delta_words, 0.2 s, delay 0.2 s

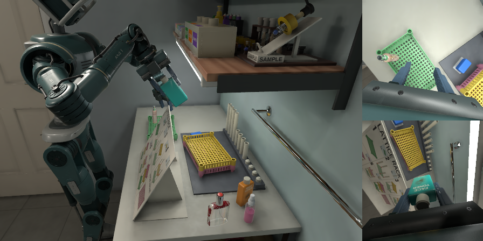R -37 250 782, 57 82 5, 82 -57 8, 56. L -81 512 1230, 22 94 25, 75 0 -66, 58. Base. Camera 670, 0 44 90, 100 0 0

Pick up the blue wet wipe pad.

R right 0 tipaway 0 close 6 L right 80 down 32 near 50 tipaway 3 cw 15 tipright 5 B500500500
